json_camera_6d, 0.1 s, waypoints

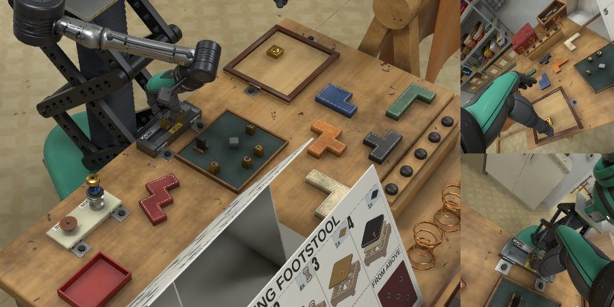R -140 -77 1628, -1 69 72, -80 -44 42, 5, tips 15 31 124, 16 58 125, 7 45 63, -10 43 56, -22 42 51. L 59 -344 1640, -2 70 72, -83 -41 38, 96, tips 15 12 123, 21 -106 124, 4 -106 125, -13 -107 122, -28 -104 102. Camera 1175, 2 -70 -72
{"right": {"position": [-0.140, -0.077, 1.628], "rotation": [-0.606, 0.568, -0.557, -0.795, -0.442, 0.415], "gripper": 0.005, "thumb": [0.015, 0.031, 0.124], "index": [0.016, 0.058, 0.125], "middle": [0.007, 0.045, 0.063], "ring": [-0.010, 0.043, 0.056], "little": [-0.022, 0.042, 0.051]}, "left": {"position": [0.059, -0.344, 1.640], "rotation": [-0.557, 0.588, -0.586, -0.830, -0.412, 0.376], "gripper": 0.096, "thumb": [0.015, 0.012, 0.123], "index": [0.021, -0.106, 0.124], "middle": [0.004, -0.106, 0.125], "ring": [-0.013, -0.107, 0.122], "little": [-0.028, -0.104, 0.102]}}

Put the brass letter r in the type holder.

{"right": {"position": [-0.139, -0.076, 1.635], "rotation": [-0.627, 0.559, -0.543, -0.778, -0.475, 0.411], "gripper": 0.000, "thumb": [0.017, 0.045, 0.120], "index": [0.018, 0.047, 0.120], "middle": [0.006, 0.044, 0.063], "ring": [-0.010, 0.043, 0.056], "little": [-0.021, 0.041, 0.052]}, "left": {"position": [0.059, -0.344, 1.640], "rotation": [-0.558, 0.588, -0.586, -0.830, -0.411, 0.377], "gripper": 0.096, "thumb": [0.015, 0.012, 0.123], "index": [0.021, -0.106, 0.124], "middle": [0.004, -0.106, 0.125], "ring": [-0.013, -0.107, 0.122], "little": [-0.028, -0.104, 0.102]}}
